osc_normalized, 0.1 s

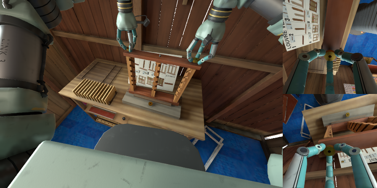R 538 -177 415, -1 0 -100, 77 63 -1, 28, tips 0 -22 147, 18 11 147, -20 10 147. L 593 160 416, 0 0 -100, -86 -51 0, 28, tips 0 22 147, 20 -10 147, -18 -11 146. Base. Camera 103 12 668, 60 10 -80, 16 -99 0

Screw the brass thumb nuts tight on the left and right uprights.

[-0.002, 0.002, 0.003, 0.007, 0.002, 0.330, 0.53, 0.000, -0.011, -0.002, 0.007, 0.005, -0.002, -0.011, 0.008, -0.002, -0.003, -0.002, 0.001, -0.002, 0.003, 0.323, 0.53, 0.000, 0.008, -0.002, 0.011, -0.005, -0.002, -0.008, -0.003, -0.002, 0.000, 0.000, 0.000]
